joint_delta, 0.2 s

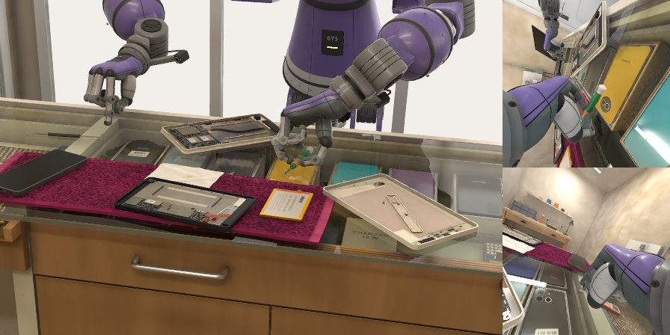R joints 125 64 -119 104 5 -48 112, 649 -342 35, 57 -2 -82, 78 -31 55, 0, tips 21 44 80, 18 46 124, 6 43 74, -10 40 66. L joints 114 16 -99 46 136 -47 -105, 704 11 2, 53 -15 -84, 23 97 -3, 5, tips 18 -31 107, 19 -58 109, 6 -44 65, -10 -42 57. Torso joints 421. Camera 1964 187 538, -90 -18 -39, -20 98 2

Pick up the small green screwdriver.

Rt500500501i500501501m500500500r500500500 L500500500500500501500509t500506501i499491500m500501505r500501505
